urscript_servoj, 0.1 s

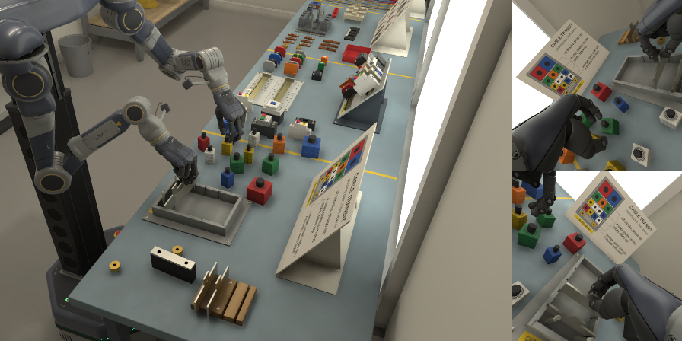R joints -46 3 13 119 -23 -88 24, 405 -70 111, 5 -6 -100, 100 3 5, 0, tips 15 39 124, 24 54 125, 6 54 126, -10 43 56, -22 42 51. L joints 64 40 -81 114 41 -77 5, 447 152 132, 0 0 -100, -86 51 0, 32, tips 15 -23 124, 24 -70 125, 6 -71 125, -10 -40 66, -21 -39 60. Torso joints 638. Base. Camera 877 -953 960, -22 74 -63, 95 32 5
servoj([-0.8027, 0.0528, 0.2189, 2.0757, -0.4002, -1.5276, 0.4192]) # right
rq_move(255) # right
set_thumb([0.015, 0.039, 0.124]) # right
set_index([0.024, 0.054, 0.125]) # right
set_middle([0.006, 0.054, 0.126]) # right
set_ring([-0.010, 0.043, 0.056]) # right
set_little([-0.022, 0.042, 0.051]) # right
servoj([1.1194, 0.6973, -1.4194, 1.9922, 0.7088, -1.3412, 0.0845]) # left
rq_move(169) # left
set_thumb([0.015, -0.023, 0.124]) # left
set_index([0.024, -0.070, 0.125]) # left
set_middle([0.006, -0.071, 0.125]) # left
set_ring([-0.010, -0.040, 0.066]) # left
set_little([-0.021, -0.039, 0.060]) # left
set_torso([0.638])
set_base([0.000, 0.000, 0.0000])

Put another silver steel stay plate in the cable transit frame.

servoj([-0.7999, 0.0454, 0.2205, 2.0771, -0.3915, -1.5195, 0.4113]) # right
set_thumb([0.014, 0.048, 0.121]) # right
set_index([0.023, 0.050, 0.123]) # right
set_middle([0.006, 0.048, 0.123]) # right
set_ring([-0.011, 0.043, 0.055]) # right
set_little([-0.021, 0.041, 0.051]) # right
set_index([0.024, -0.071, 0.125]) # left
set_ring([-0.010, -0.041, 0.066]) # left
set_base([0.000, 0.000, -0.0001])
